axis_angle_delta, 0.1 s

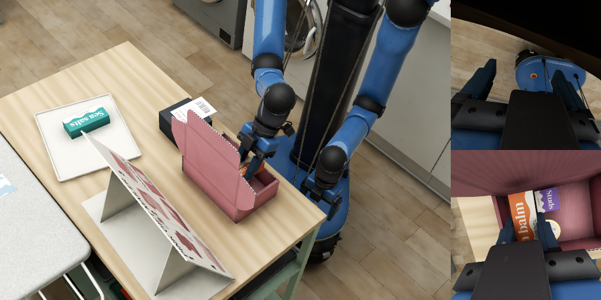R 603 106 977, 44 -6 -90, -20 -98 -3, 35. L 404 261 745, 1 0 -100, 0 -100 0, 94. Base. Camera 1351 558 2072, -54 -37 -76, -63 78 7

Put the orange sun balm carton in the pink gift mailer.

right position: 0.6 1.1 -0.8; rotation: -0.49 0.46 0.74 2.7; gripper: 2.6
left position: 0.0 0.0 0.0
base: 0.0 0.0 0.0
